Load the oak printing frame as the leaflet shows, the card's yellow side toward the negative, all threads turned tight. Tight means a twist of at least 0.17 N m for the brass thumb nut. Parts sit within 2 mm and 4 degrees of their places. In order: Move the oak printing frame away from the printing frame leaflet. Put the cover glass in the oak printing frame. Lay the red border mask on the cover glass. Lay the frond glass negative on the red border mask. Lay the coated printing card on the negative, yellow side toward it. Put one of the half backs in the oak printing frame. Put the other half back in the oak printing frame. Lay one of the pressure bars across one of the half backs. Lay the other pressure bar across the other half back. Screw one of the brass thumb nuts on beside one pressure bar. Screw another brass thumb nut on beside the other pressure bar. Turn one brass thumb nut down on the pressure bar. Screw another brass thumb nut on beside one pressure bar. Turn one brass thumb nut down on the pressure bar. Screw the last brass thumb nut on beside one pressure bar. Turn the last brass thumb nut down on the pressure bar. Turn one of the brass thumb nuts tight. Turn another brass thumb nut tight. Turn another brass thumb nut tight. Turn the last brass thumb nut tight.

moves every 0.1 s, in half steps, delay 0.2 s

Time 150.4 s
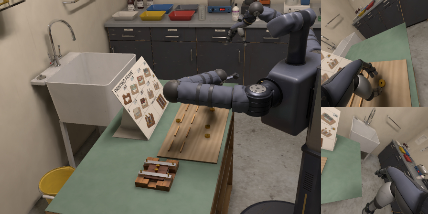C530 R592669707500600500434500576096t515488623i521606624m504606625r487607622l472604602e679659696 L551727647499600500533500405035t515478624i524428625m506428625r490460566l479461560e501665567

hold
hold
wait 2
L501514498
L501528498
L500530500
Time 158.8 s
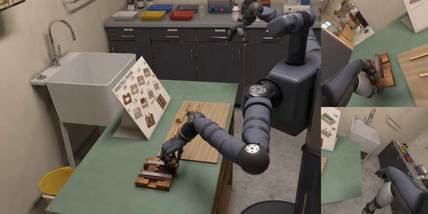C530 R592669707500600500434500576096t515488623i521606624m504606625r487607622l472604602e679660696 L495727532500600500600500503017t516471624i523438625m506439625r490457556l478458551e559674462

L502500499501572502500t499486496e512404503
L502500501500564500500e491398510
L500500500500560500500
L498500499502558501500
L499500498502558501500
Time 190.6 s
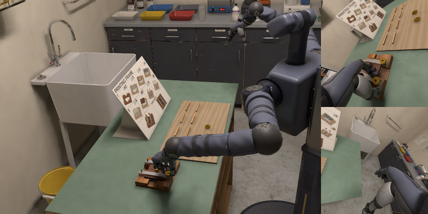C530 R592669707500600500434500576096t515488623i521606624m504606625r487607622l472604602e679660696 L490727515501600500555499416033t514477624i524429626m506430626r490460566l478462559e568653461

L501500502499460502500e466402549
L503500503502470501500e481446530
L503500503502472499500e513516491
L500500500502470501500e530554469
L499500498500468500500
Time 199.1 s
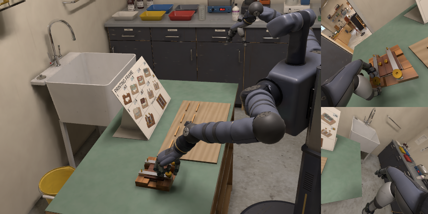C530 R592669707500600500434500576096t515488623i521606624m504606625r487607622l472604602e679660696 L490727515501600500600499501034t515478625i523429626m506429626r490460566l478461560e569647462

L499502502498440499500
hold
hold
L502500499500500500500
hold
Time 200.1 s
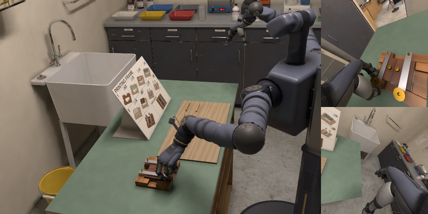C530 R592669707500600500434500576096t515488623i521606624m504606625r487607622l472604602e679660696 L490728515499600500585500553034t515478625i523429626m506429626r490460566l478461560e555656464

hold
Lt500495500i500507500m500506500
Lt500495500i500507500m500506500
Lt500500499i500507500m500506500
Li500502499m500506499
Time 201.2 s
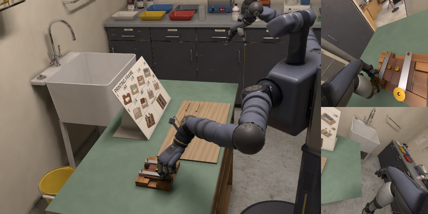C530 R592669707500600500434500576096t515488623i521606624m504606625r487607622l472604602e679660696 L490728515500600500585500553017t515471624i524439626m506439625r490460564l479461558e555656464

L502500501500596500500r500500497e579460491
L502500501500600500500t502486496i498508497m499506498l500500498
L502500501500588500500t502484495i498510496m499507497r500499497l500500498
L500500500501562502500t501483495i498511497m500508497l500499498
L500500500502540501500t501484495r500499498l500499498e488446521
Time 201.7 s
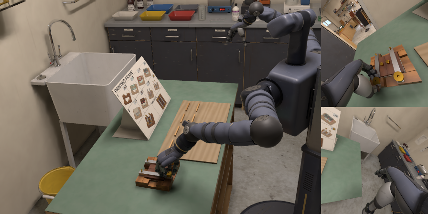C530 R593669707500600500434500576096t515488623i521606624m504606625r487607622l472604602e679660696 L490728515501600500600499494017t515470624i524438626m506439625r490460560l479461554e568647462

L500500500500532500500m500507497r500499498
L500500500500532500500e476458525
L499500498500530500500r500499499l500499499
L499500498499530502500
L499500498500540500500
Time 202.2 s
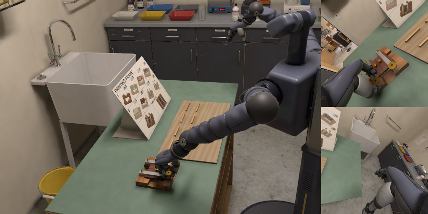C530 R592669707500600500434500576096t515488623i521606624m504606625r487607622l472604602e679660696 L490728515500600500588500452017t516470624i524439626m506439625r490459557l479460552e565632469

L501500498500556500500
L500500500500566500500
L500500500500576500500
L502500501498592499500
L500500500498604499500
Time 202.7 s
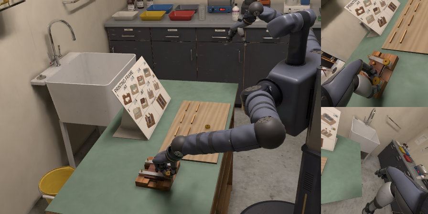C530 R592669707500600500434500576096t515488623i521606624m504606625r487607622l472604602e679660696 L490728515500600500560500420017t516470624i524439626m506439625r490458556l478459551e569653461

L500500500500610500500
L500500500500610500500
L500500500498610499500e407498536
L500500500498608499500
L500500500498608499500
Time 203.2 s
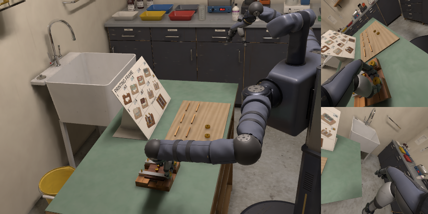C530 R592669707500600500434500576096t515488623i521606624m504606625r487607622l472604602e679660696 L490728515500600501470501404017t516470624i524439626m506439625r490458556l478459551e551666464

L500500500498610501500
L500500500498610501500
L500500500498592501500
L500500500496550501500
L500500500498516501500
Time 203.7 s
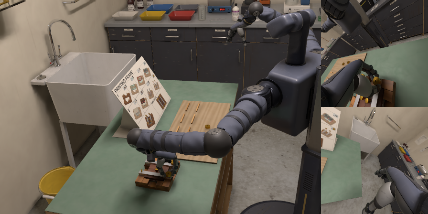C530 R592669707500600500434500576096t515488623i521606624m504606625r487607622l472604602e679660696 L490728515500600501403500475017t516470624i524439626m506439625r490458556l478459551e531666475

Lt499484495i498511496m500506498r499499499l500499500
hold
L500500500498500499500t500490498i499507498m500504499
Lt501498500i500501500m500501500r501501500l500501500
L500498500500498500500t501501500i500498500m500499499
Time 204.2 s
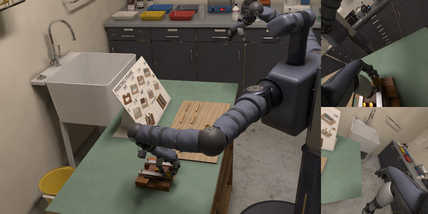C530 R592669707500600500434500576096t515488623i521606624m504606625r487607622l472604602e679660696 L490728515500600501400500497017t515470624i524439626m506439625r490457556l478458551e529666477

L500500500500494500500t501502500i499497500m500498499
L498500499500476500500t500503500i499497500m500497500
L500496500500438500500t500506500i500492500m500494500r500500502l501500501
L501496498500406500500i500491499m500493500r499499504e547498467
L501498496500394500500t499502500i500494499r499501504l501502505
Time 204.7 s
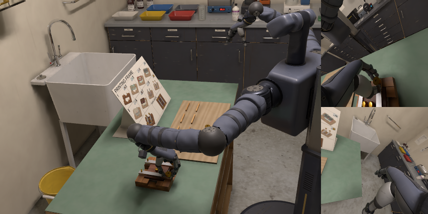C530 R592669707500600500434500576096t515488623i521606624m504606625r487607622l472604602e679660696 L490728515500600500401500489023t516473625i524435626m506436625r491458556l478459551e529665476

L501498498502392501500i500499499l500501504
L502498499502392501500i500502500r500502504e580498458
L502498501502392501500r500502504l500500502
L502500501502392501500
L502500499500392500500r500500502l500500502
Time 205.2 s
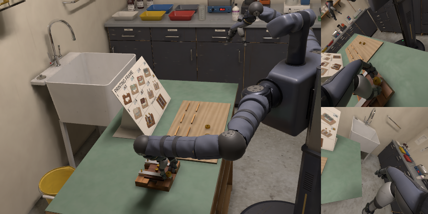C530 R592669707500600500434500576096t515488623i521606624m504606625r487607622l472604602e679660696 L490727515500600500450500413034t515477625i524428625m506429625r490460561l478460556e545664467

L502500499499392502500
L502498501501398502500r500499501l501500502
L501498502501414502500r500499501
L499500502499430502500
L500500500499438502500l500501501
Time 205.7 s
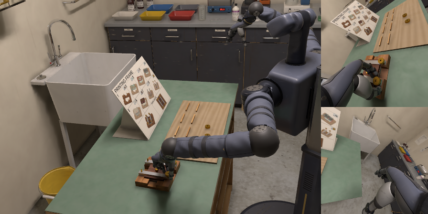C530 R592669707500600500434500576096t515488623i521606624m504606625r487607622l472604602e679660696 L490727515500600500545499411033t515477625i524429626m506429625r490460565l478460558e566655461

L500500500502450501500
L501500502502464501500e469416545
L503500503502472501500e481452530
L503500503501472498500e510510493
L500498500500470500500
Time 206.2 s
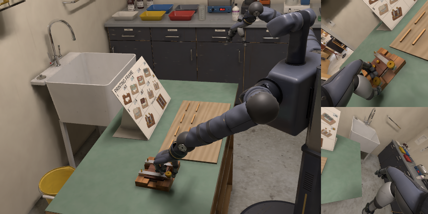C530 R592669707500600500435500576096t515488623i521606624m504606625r487607622l472604602e679660696 L490727515500600500584500446033t515477625i524429626m506429625r490460566l478461560e564631470

L499500498499470502500
L499500498500472500500
L500500500500462500500
L500502500500436500500
L500500500500414500500
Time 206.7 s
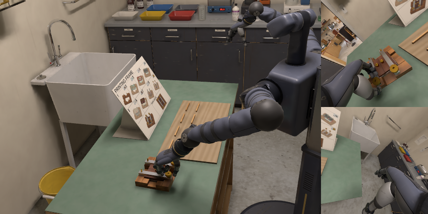C530 R592669707500600500434500576096t515488623i521606624m504606625r487607622l472604602e679660696 L490727515500600500595500469033t515477625i524429626m506429625r490460566l478461560e568638465

L498500499500402500500
L498504501498402499500
L497504503498436499500
L499502502
hold
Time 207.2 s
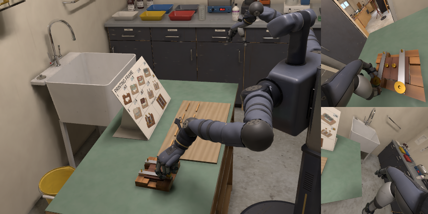C530 R592669707500600500434500576096t515488623i521606624m504606625r487607622l472604602e679660696 L490728515499600501590500544033t515477625i524429626m506429625r490460566l478461560e558653463

hold
hold
hold
hold
hold
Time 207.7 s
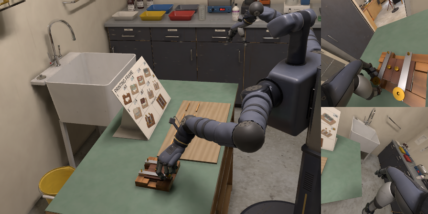C530 R592669707500600500434500576096t515488623i521606624m504606625r487607622l472604602e679660696 L490728515500600500585500553033t515477625i524429626m506429625r490460566l478461560e555654464

hold
Lt500494500i500506500m500505500
hold
Lt500494500i500506500m500505500
Lt500495500i500506500m500505500
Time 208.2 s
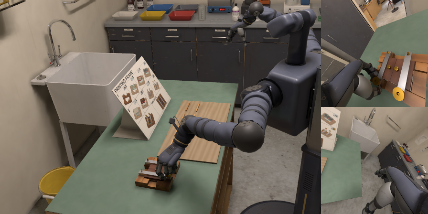C530 R592669707500600500434500576096t515488623i521606624m504606625r487607622l472604602e679660696 L490728515500600500585500553030t515476625i524431626m506431625r490460566l478461560e555654464

Lt500499500i500506500m500505500
Lt500498500i500502500m500501500
Lt500492498i499504499m500502499l501500499
L502500501t501485496i499506498m500504498r500500497l501500497
Lt502482494i498508497m500507497
Lr500500497l501500497
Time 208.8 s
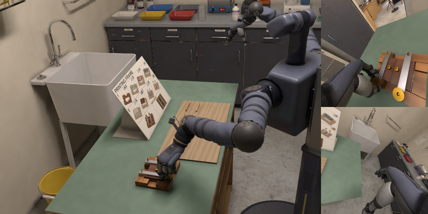C530 R592669707500600500434500576096t515488623i521606624m504606625r487607622l472604602e679660696 L490728515500600500585500553019t515471625i524438626m506436626r490460566l479461560e555654464

L500500500500524500500t501483495i498510497m499509497r500500497l501499497e527498491
L500500500500566500500
L500500500500594500500m500508497r500500497l500500498
L502500499500600500500r500499497l500500498
L502500499502588501500e531430515
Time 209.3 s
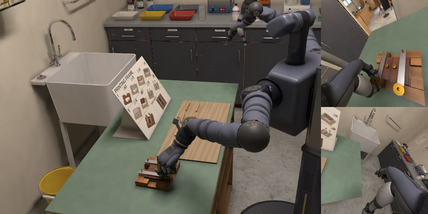C530 R592669707500600500434500576096t515488623i521606624m504606625r487607622l472604602e679660696 L490728515500600500595500532017t515469625i524438626m506437625r490460561l479460555e561653463

L500500500502562501500
L500500500502540501500r500499498l500499498
L500500500502530501500
L500500500500526500500e475452528
L500500500500526500500r499499499l500499499e482470520
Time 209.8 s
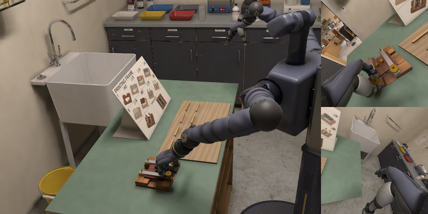C530 R592669707500600500434500576096t515488623i521606624m504606625r487607622l472604602e679660696 L490728515500600500594500465017t515469625i524438626m507437625r490459558l479460552e567636466

L498498499499528502500
L498500499499528502500e521550471
L501500498500534500500
L501500498500548500500
L500500500500562500500
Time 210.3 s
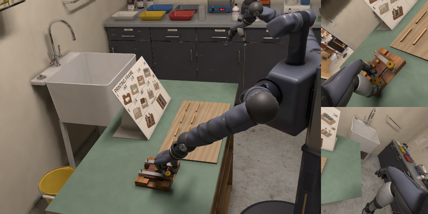C530 R592669707500600500434500576096t515488623i521606624m504606625r487607622l472604602e679660696 L490728515499600500582500443017t515469625i524438626m507437625r490458556l478458551e565634467

L499500502500570500500
L499500502498584499500
L499500502498600499500
L499500502498608499500
L499500502500610500500
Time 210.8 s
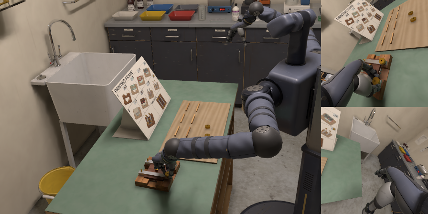C530 R592669707500600500434500576096t515488623i521606624m504606625r487607622l472604602e679660696 L490728515500600500536500407017t515469625i524438626m507437625r490458556l478458551e565659461

L499500502500610500500
L499500502498610499500
L499500502496610499500
L500500500496608501500
L500500500498608501500
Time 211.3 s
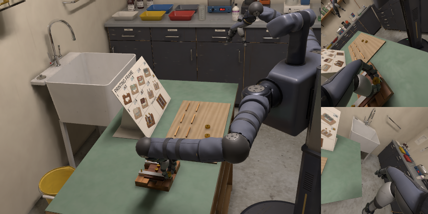C530 R592669707500600500434500576096t515488623i521606624m504606625r487607622l472604602e679660696 L490728515499600501440501420017t515470625i524438626m507437625r490458556l478458551e543666468

L500500500498602499500
L502500501498564499500
L502500501498524499500
L500500500
hold
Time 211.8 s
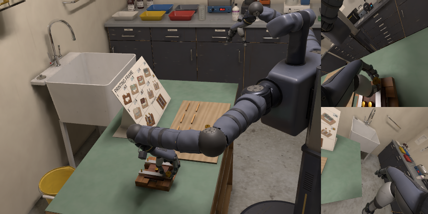C530 R592669707500600500435500576096t515488623i521606624m504606625r487607622l472604602e679660696 L490728515500600501400500495017t515470625i524438626m507437625r490458556l478458551e529666477

Lt501487496i499507498m499505498r500499500
Lt500495499i500502499m500502499
L500498500498498501500t500501500i500499500m500499500r500501500
L500498500499496502500t500502500i500498500m501498500r500501500
L501500498500486500500t500503500i499497500m500497500
L501498498500450500500t500504500i499496500m500496500
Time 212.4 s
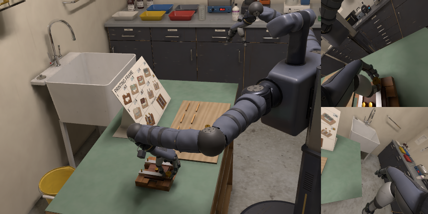C530 R592669707500600500434500576096t515488623i521606624m504606625r487607622l472604602e679660696 L490728515500600500400500497019t515470625i524437626m506436625r490458556l478458551e528666477

L500496500500414500500t500506500i500493500m500493500r500500503l501502502e539502472
L502496499500396500500m500496500r500501503l500502505
L502498499502392501500r500501507l500501504
L501500498502392501500l500501506
L500498500502392501500r500500504
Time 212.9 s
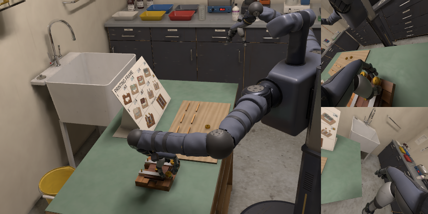C530 R592669707500600500434500576096t515488623i521606624m504606625r487607622l472604602e679660696 L490727515500600499417499445033t515477625i524430626m507429625r490459558l478460553e536666472

L502498501502392501500t500500499r500500502l501500503e593492464
L502500501502390501500r500500502
L502500501502390501500
L502498501499394502500i500501499l500500501
L500498500499410502500
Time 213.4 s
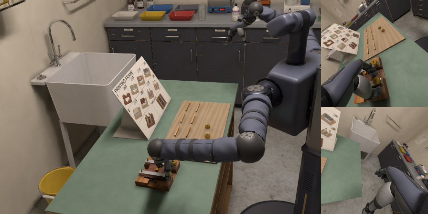C530 R592669707500600500434500576096t515488623i521606624m504606625r487607622l472604602e679660696 L490728515500600500503500400034t515478624i524429626m507429625r490459565l479461559e558663462

L500498500501426502500
L500500500501434502500
L500500500499446502500
L499500502500460500500e466400549
L503500505502468499500e479442531
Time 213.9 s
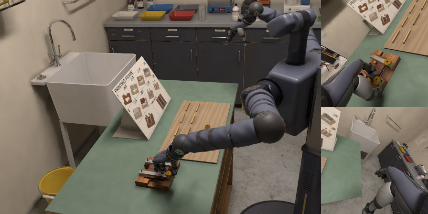C530 R592669707500600500434500576096t515488623i521606624m504606625r487607622l472604602e679660696 L490727514500600500574500433034t515478624i524430625m507429625r490459566l478461560e568643464

L503500503502472501500e512510493
L500498500502470501500e530552469
L499500496500468500500
L499500498500470500500
L499502502498456499500
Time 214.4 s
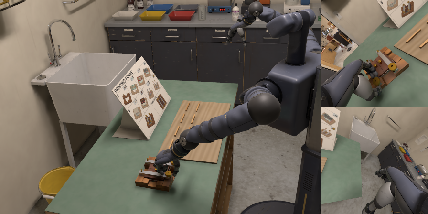C530 R592669707500600500434500576096t515488623i521606624m504606625r487607622l472604602e679660696 L490727515500600501591500459034t515478624i524430625m507429625r490459566l478461560e567635467

L501502502498430499500
L500498500500410500500
L498500499500400500500
L498504501500408500500e416544512
L498504501498444501500
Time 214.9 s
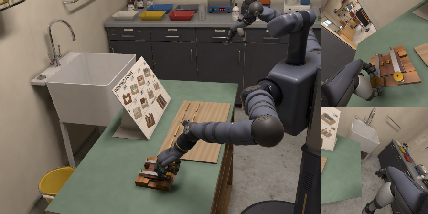C530 R592669707500600500434500576096t515488623i521606624m504606625r487607622l472604602e679660696 L490727515500600501599500512034t515478624i524430625m507429625r490459566l478461560e567650462

hold
hold
hold
hold
L499500502
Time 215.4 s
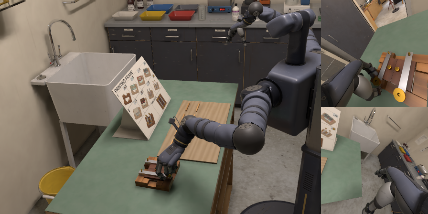C530 R592669707500600500434500576096t515488623i521606624m504606625r487607622l472604602e679660696 L490728515499600500585501553034t515478624i524430625m507429625r490459566l478461560e555656464

hold
hold
Lt500499500i500501500m500502499
Lt500496500i500504500m500505499
Lm500505500
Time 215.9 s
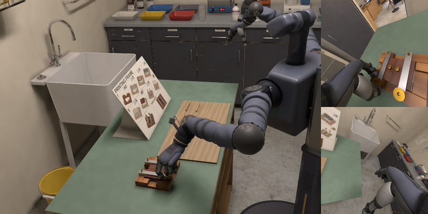C530 R592669707500600500434500576096t515488623i521606624m504606625r487607622l472604602e679660696 L490728515499600500585501553034t515478624i524430625m507429625r490459566l478461560e555656464

Lt500497500i500504500m500504500
Lt500497500i500504500m500504500
Lt500497500i500504500m500504500
Lt500497500i500504500m500504500
Lt499497500i500505500m500504500
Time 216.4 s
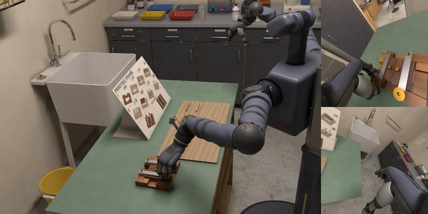C530 R592669707500600500434500576096t515488623i521606624m504606625r487607622l472604602e679660696 L490728515499600500585501553023t515473624i524435625m507435625r490459566l478461560e555656464

Lt500497499i499501499m500501499
Lt501491497i499503498m499503498r500500498l501500498
Lt501485496i498506498m499506497r500500497
L500500500501532498500r500500497l501500497
L500500500501576498500i499507498r500500497
L500500500500598500500i499507498m500506498r500500497l501500497
L502502501502600501500r500500497e557444504
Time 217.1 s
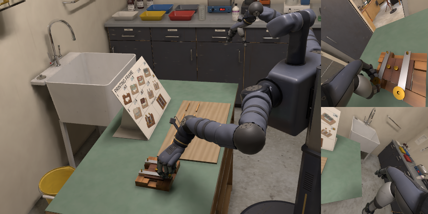C530 R592669707500600500434500576096t515488623i521606624m504606625r487607622l472604602e679660696 L490728515500600500589500545017t515470624i523438625m506439624r490459563l479461557e557655463

L500500500502586501500i499508498r500500497l500500498
L500498500501560502500r500499497l500500498
L500500500501540502500
L500500500502534501500r500499498l500499498e476446526
L500500500500532500500e481466517
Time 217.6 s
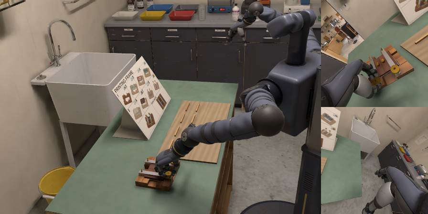C530 R592669707500600500434500576096t515488623i521606624m504606625r487607622l472604602e679660696 L490728515500600500595500468017t516470624i524438625m506438625r490459559l479461554e568639465

L498500499499532502500e502514494
L499500498500536500500t500487496r499499499l500499499
L501500498500548500500
L500500500500560500500
L500500500500568500500
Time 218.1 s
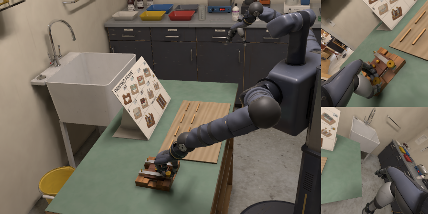C530 R592669707500600500434500576096t515488623i521606624m504606625r487607622l472604602e679660696 L490728515500600500581500441017t516470624i524438625m506439625r490458557l478460552e567638466

L500500500498582499500
L500500500498598499500
L500500500500608500500
L500500500500610500500
L500500500498610499500
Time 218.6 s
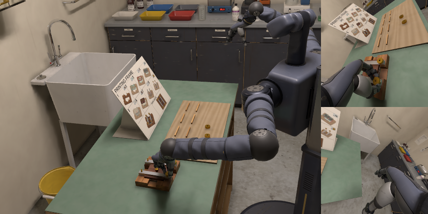C530 R592669707500600500434500576096t515488623i521606624m504606625r487607622l472604602e679660696 L490728515500600500523500403017t516470624i524438625m506439625r490458556l478459551e563662461

L500500500498608499500
L500500500498608499500
L500500500498610501500
L500500500498610501500
L500500500498608501500
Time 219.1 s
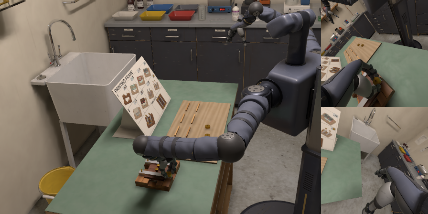C530 R592669707500600500434500576096t515488623i521606624m504606625r487607622l472604602e679660696 L490728515500600501429501429017t516470624i524438625m506439625r490458556l478459551e540666469

L500500500496576499500
L500500500496534499500
Lt499487496r500499500l500499500
hold
Lt499488497i499507498m500505498
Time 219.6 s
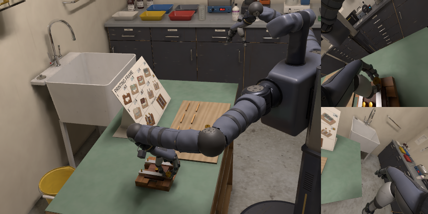C530 R592669707500600500434500576096t515488623i521606624m504606625r487607622l472604602e679660696 L490728515500600500400500497017t516470624i524438625m506439625r490458556l478459551e528666477

Lt500495499i499503499m500502499
Lt501500500i500499500m500499500r500501500l500501500
Lt500502500i500498500m500498500
Lt500503500i500497500m500497500
Lt500504500i500496500m500496500
Lt500506500i500493500m500493500r500501502l501501502
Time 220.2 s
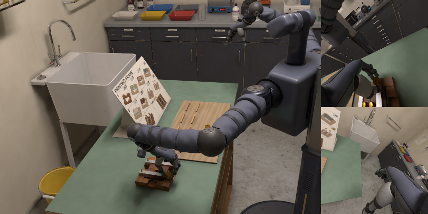C530 R592669707500600500434500576096t515488623i521606624m504606625r487607622l472604602e679660696 L490728515500600500400500497021t516472624i524436626m506437625r490458556l477459551e528666477

Lt500504500m500494500r500501506l501501503
hold
Ll501501505
Lr500500502
L503486503500498500500t500501500r500500502l501500504
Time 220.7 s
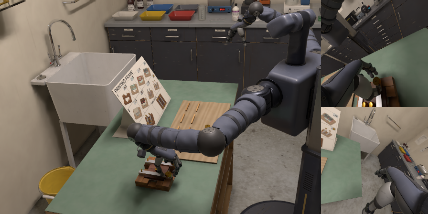C530 R592669707500600500434500576096t515488623i521606624m504606625r487607622l472604602e679660696 L490728515500600500400500497034t515477624i524428626m506429625r490459562l478460554e528666477

L507470512500494500500m501499500r500500502l500500502
L520468539500484500500r500500502
L538480571500472500500l500500501
L553490600500458500500r500500501
L562496619502450501500r500501501
